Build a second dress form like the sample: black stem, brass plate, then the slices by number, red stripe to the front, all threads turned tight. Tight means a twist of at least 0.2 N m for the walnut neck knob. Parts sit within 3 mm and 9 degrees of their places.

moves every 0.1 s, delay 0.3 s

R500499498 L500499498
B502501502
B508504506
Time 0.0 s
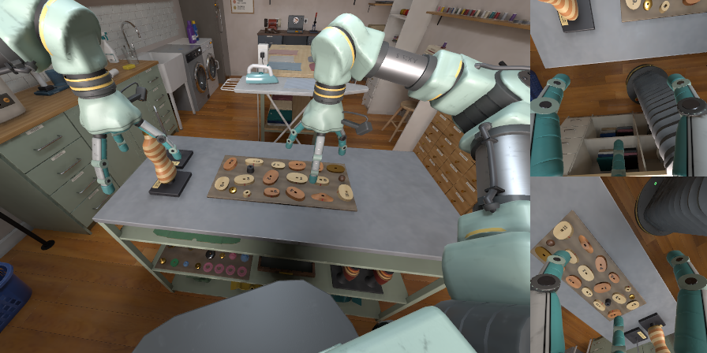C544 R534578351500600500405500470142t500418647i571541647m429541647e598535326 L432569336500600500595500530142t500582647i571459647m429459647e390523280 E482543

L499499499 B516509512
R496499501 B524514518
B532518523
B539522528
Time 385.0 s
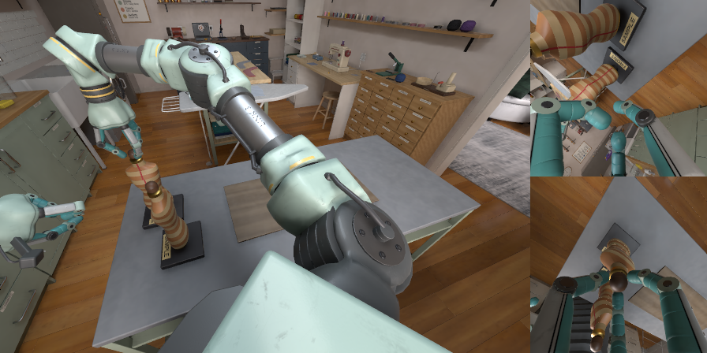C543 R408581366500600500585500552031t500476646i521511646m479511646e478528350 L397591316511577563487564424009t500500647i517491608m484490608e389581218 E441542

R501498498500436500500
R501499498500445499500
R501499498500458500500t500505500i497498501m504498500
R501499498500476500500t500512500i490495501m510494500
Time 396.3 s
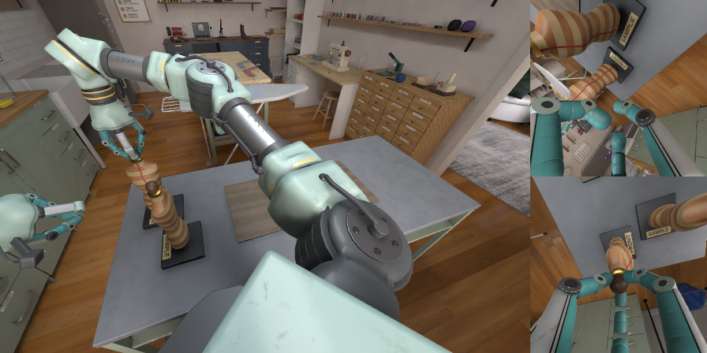C543 R408583365500600500446500416020t500482645i518505645m488512645e478535352 L398591316511577563487564424009t500500647i517491608m484490608e389581218 E441542

hold
R502498497500501500500
R502498497500504500500t500520488i470495482m519475482
R502498497500507500500
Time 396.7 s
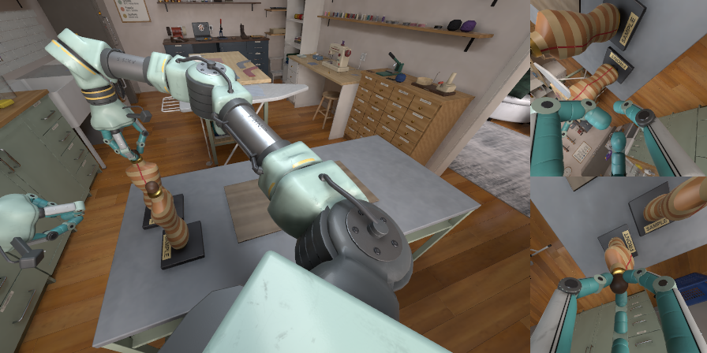C543 R408583365500600500441500420020t500482645i518505645m488512645e478535352 L398591316511577563487564424009t500500647i517491608m484490608e389581218 E441542

R502498497500509500500
R502498497500510500500i469495482m518474482
hold
hold
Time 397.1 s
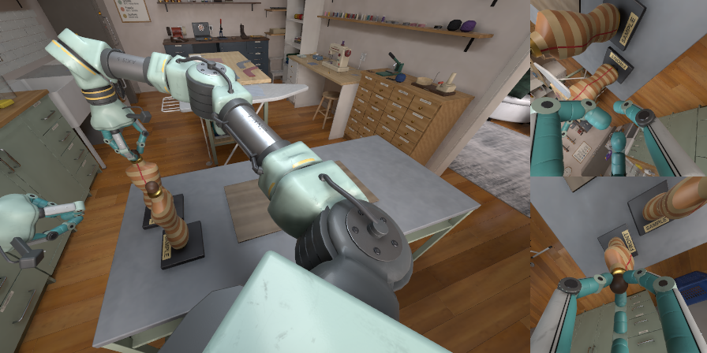C543 R408583365500600500438500422020t500482645i517506645m487511645e478535352 L398591316511577563487564424009t500500647i517491608m484490608e389581218 E441542

hold
Rt501515492i478492487m518487488
Rt500504499i492497497m507503499
R498498498501500500500t500492504i506498502m495519508
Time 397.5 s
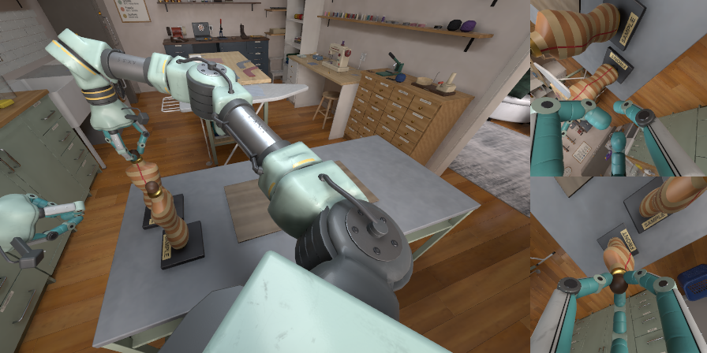C543 R408583366500600500432500427019t500483644i517507645m484505645e478535352 L398591316511577563487564424009t500500647i517491608m484490608e389581218 E441542

Rt500490504i507499502m493520508
Rt500491502i506500500m492520507
Rt500493500i505499499m492519506
Rt500490501i510502500m483525507
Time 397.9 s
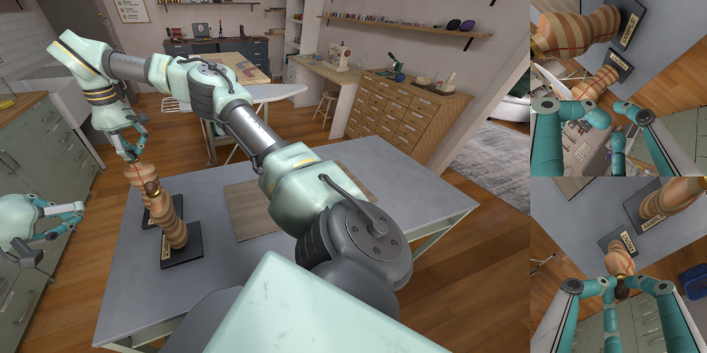C543 R408583366500600500431500428014t500487643i513512645m490490638e477535353 L397591316511577563487564424009t500500647i517491608m484490608e388582218 E441542

Rt500491501i510504500m479528507
Rt500493501i507504501m477530507
Rt500496501i502503501m478529506
Rm495508502
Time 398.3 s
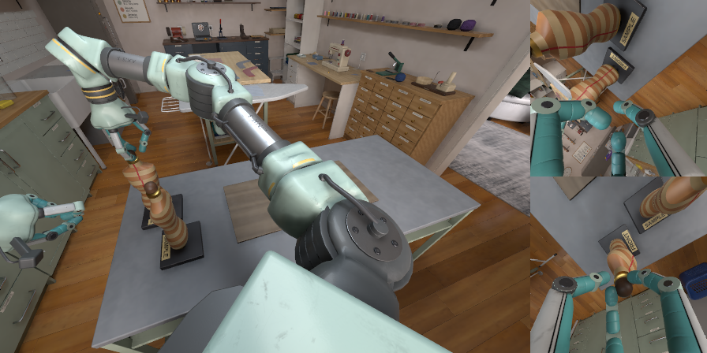C543 R408582366500600500430500428026t500476645i521511645m486496640e477535352 L397591316511577563487564424009t500500647i517491608m484490608e388582218 E441542

Rm505495500
Rm509490500
R503494498
R502490498
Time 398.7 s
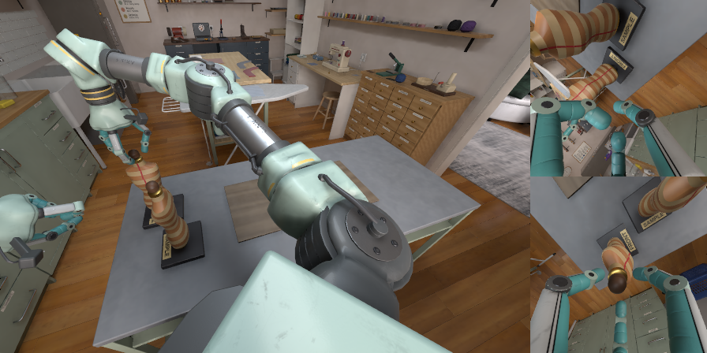C543 R408583365500600500431500428056t500469646i528516647m464526647e477535352 L397591316511577563487564424009t500500647i517491608m484490608e389581218 E441542

R503482497
R506477497
R516473495
R529473493
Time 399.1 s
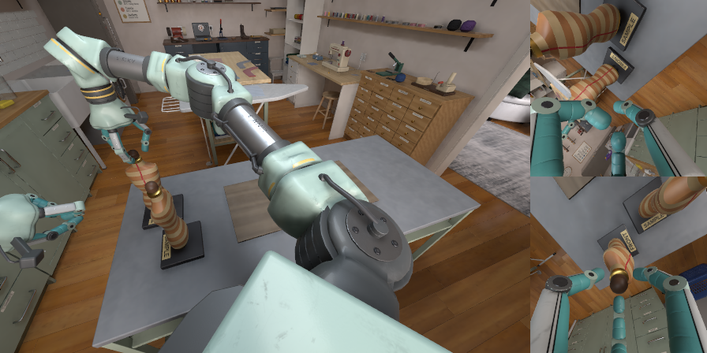C543 R408581365500600500431500427048t500468646i528516647m472517647e477534351 L397591316511577563487564424009t500500647i517491608m484490608e389581218 E441542

R545477490
R557481489
R564485487
R566487487
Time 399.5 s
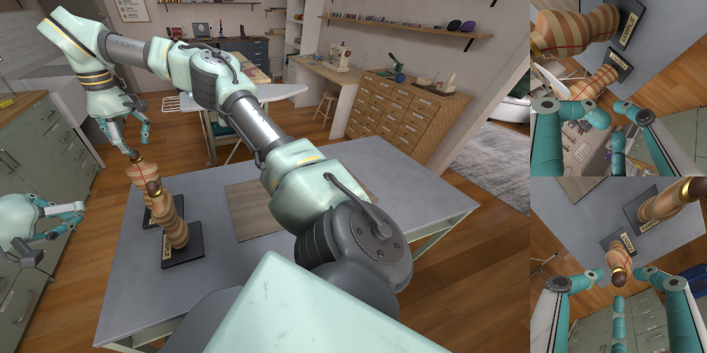C543 R414572364500600500431500427048t500468646i528516647m472516647e486528355 L397591316511577563487564424009t500500647i517491608m484490608e389581218 E441542

R561489487e550505517
R554490488e543504512
R540493490
R527495493
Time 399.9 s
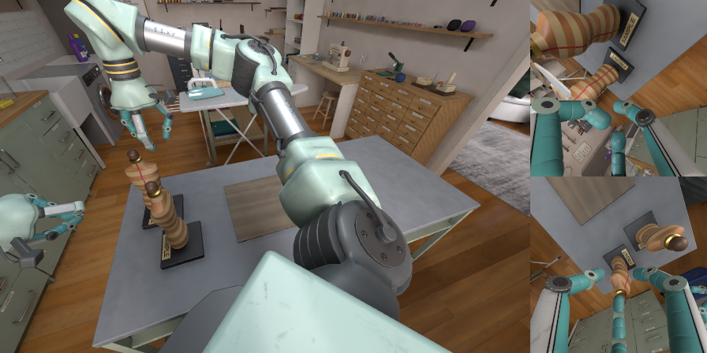C543 R433568361499600501431500427048t500468646i528516647m472516647e501528361 L397591316511577563487564424009t500500647i517491608m484490608e389582218 E441542

R514497496
R506497497
hold
hold
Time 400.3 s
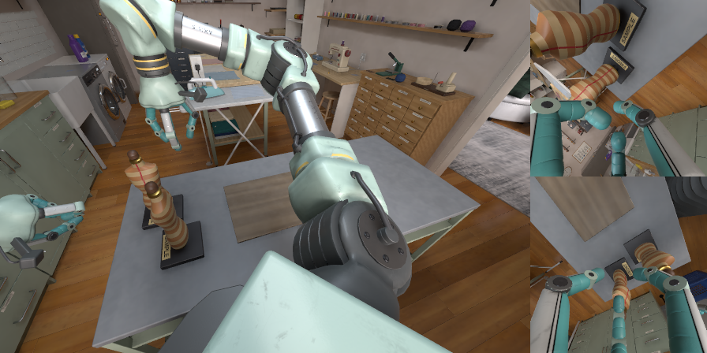C543 R449566358500600500431500427048t500468646i528516647m472516647e516529365 L397591316511577563487564424009t500500647i517491608m484490608e388582218 E441542

hold
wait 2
R500499498
hold
R500500499
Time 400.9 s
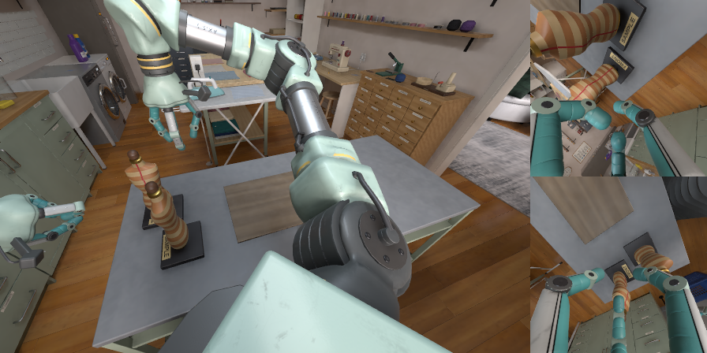C543 R450565358500600500431500427048t500468646i528516647m472516647e516529365 L397591316511577563487564424009t500500647i517491608m484490608e389582218 E441542

R500499499
hold
hold
hold
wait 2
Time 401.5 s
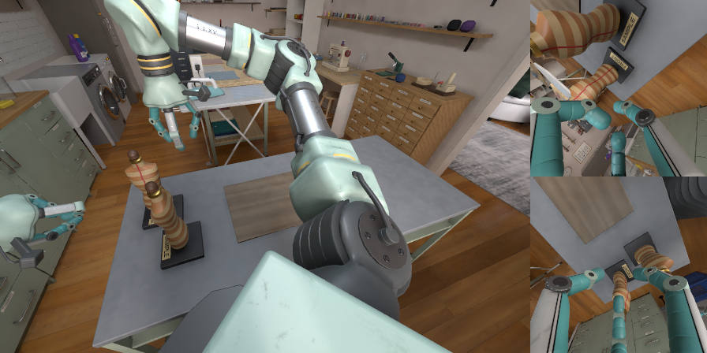C543 R450566358500600500431500427048t500468646i528516647m472516647e516529365 L397591316511577563487564424009t500500647i517491608m484490608e389582218 E441542

hold
hold
hold
hold
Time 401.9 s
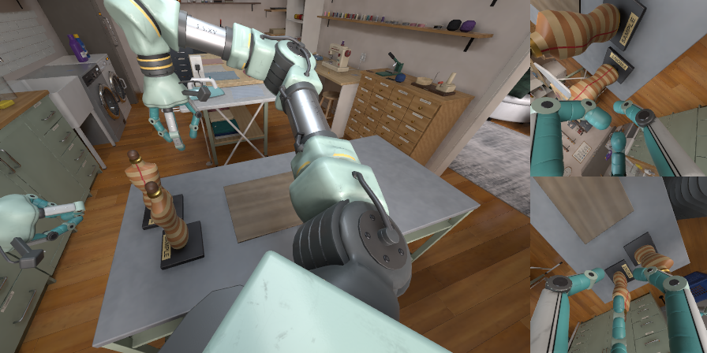C543 R450566358500600500431500427048t500468646i528516647m472516647e516529365 L397591316511577563487564424009t500500647i517491608m484490608e389582218 E441542

hold
hold
hold
hold
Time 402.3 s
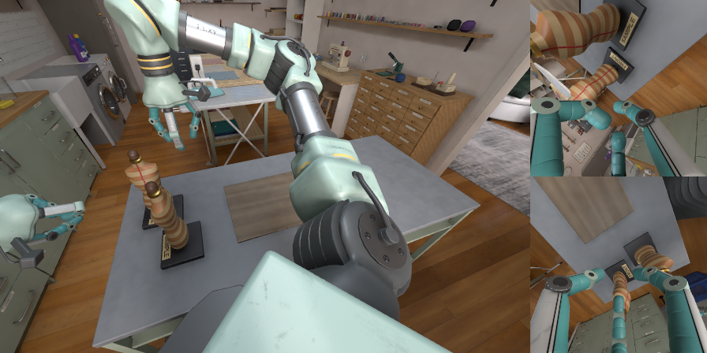C543 R450566358500600500431500427048t500468646i528516647m472516647e516529365 L397591316511577563487564424009t500500647i517491608m484490608e389582218 E441542

done
